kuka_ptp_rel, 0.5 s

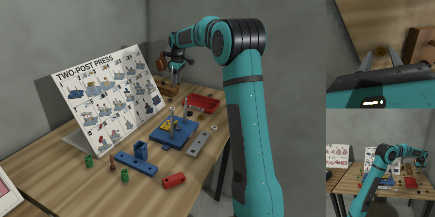R joints 63 26 82 0 72 -52, 447 -743 22, 0 0 -100, 18 98 0, 46. Camera 245 383 530, 20 -84 -51, -97 -24 1

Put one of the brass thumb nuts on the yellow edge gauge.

PTP_REL {A1 0.01, A2 0.04, A3 0.00, A4 -0.05, A5 0.03, A6 0.00}
GRIP(0.0)
